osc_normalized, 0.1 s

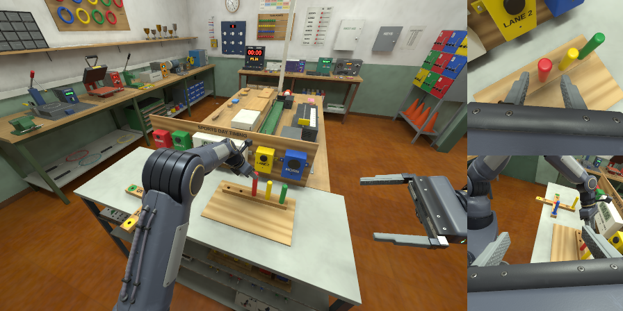R 344 -229 430, 14 93 -35, 95 -3 30, 110. L 663 47 200, 42 -43 -80, -71 -70 0, 48. Base. Camera 59 15 733, 80 15 -59, 18 -98 0

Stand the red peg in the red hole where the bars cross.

[0.000, 0.000, 0.000, 0.000, 0.000, 0.000, -1.00, 0.015, -0.013, -0.027, 0.000, 0.000, 0.000, 0.13, 0.000, 0.000, 0.000]
